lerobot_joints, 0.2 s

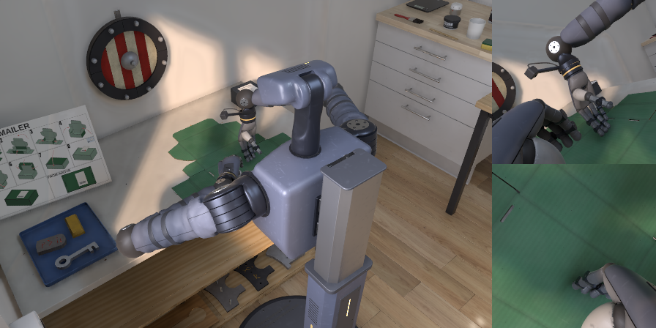R joints 81 34 -93 80 93 -87 46, 501 -163 53, -73 4 -68, 68 1 -73, 93, tips 15 -9 124, 20 98 127, 4 100 125, -12 101 122, -28 102 103. L joints 50 40 -87 134 -13 -54 83, 408 -37 97, 36 -48 -80, -70 42 -57, 34, tips 15 -21 124, 21 -70 126, 4 -70 125, -12 -70 122, -28 -72 109. Torso joints 629. Base. Camera -621 634 1143, 64 -43 -64, -58 -81 -3
{"right_j1.pos": 81.3, "right_j2.pos": 34.3, "right_j3.pos": -92.5, "right_j4.pos": 79.7, "right_j5.pos": 93.4, "right_j6.pos": -87.2, "right_j7.pos": 46.2, "right_grip.pos": 97, "right_thumb_x.pos": 14.9, "right_thumb_y.pos": -9.4, "right_thumb_z.pos": 123.9, "right_index_x.pos": 20.5, "right_index_y.pos": 97.6, "right_index_z.pos": 126.6, "right_middle_x.pos": 4.0, "right_middle_y.pos": 99.6, "right_middle_z.pos": 125.4, "right_ring_x.pos": -12.3, "right_ring_y.pos": 101.0, "right_ring_z.pos": 122.1, "right_little_x.pos": -28.1, "right_little_y.pos": 102.3, "right_little_z.pos": 103.3, "left_j1.pos": 49.5, "left_j2.pos": 40.1, "left_j3.pos": -87.1, "left_j4.pos": 134.2, "left_j5.pos": -13.2, "left_j6.pos": -53.6, "left_j7.pos": 82.6, "left_grip.pos": 35, "left_thumb_x.pos": 15.4, "left_thumb_y.pos": -21.3, "left_thumb_z.pos": 124.5, "left_index_x.pos": 20.8, "left_index_y.pos": -70.2, "left_index_z.pos": 125.7, "left_middle_x.pos": 4.3, "left_middle_y.pos": -69.5, "left_middle_z.pos": 125.4, "left_ring_x.pos": -12.2, "left_ring_y.pos": -70.0, "left_ring_z.pos": 121.6, "left_little_x.pos": -27.7, "left_little_y.pos": -71.5, "left_little_z.pos": 109.2, "t1.pos": 629.2, "forward.pos": 0.0, "left.pos": 0.0, "turn_left.pos": 0.0}

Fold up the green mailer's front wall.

{"right_j1.pos": 79.6, "right_j2.pos": 33.0, "right_j3.pos": -93.0, "right_j4.pos": 76.0, "right_j5.pos": 94.6, "right_j6.pos": -87.3, "right_j7.pos": 43.6, "right_grip.pos": 100, "right_thumb_x.pos": 15.0, "right_thumb_y.pos": -9.6, "right_thumb_z.pos": 124.2, "right_index_x.pos": 23.5, "right_index_y.pos": 124.2, "right_index_z.pos": 114.7, "right_middle_x.pos": 4.0, "right_middle_y.pos": 121.6, "right_middle_z.pos": 121.4, "right_ring_x.pos": -12.2, "right_ring_y.pos": 119.1, "right_ring_z.pos": 116.3, "right_little_x.pos": -28.1, "right_little_y.pos": 102.4, "right_little_z.pos": 103.2, "left_j1.pos": 43.9, "left_j2.pos": 39.5, "left_j3.pos": -89.5, "left_j4.pos": 132.9, "left_j5.pos": -24.1, "left_j6.pos": -49.7, "left_j7.pos": 85.1, "left_grip.pos": 27, "left_thumb_x.pos": 15.4, "left_thumb_y.pos": -26.3, "left_thumb_z.pos": 124.5, "left_index_x.pos": 20.8, "left_index_y.pos": -66.0, "left_index_z.pos": 125.7, "left_middle_x.pos": 4.3, "left_middle_y.pos": -66.1, "left_middle_z.pos": 125.4, "left_ring_x.pos": -12.2, "left_ring_y.pos": -66.6, "left_ring_z.pos": 121.6, "left_little_x.pos": -27.7, "left_little_y.pos": -68.0, "left_little_z.pos": 109.2, "t1.pos": 626.7, "forward.pos": 0.2, "left.pos": 0.0, "turn_left.pos": 0.0}
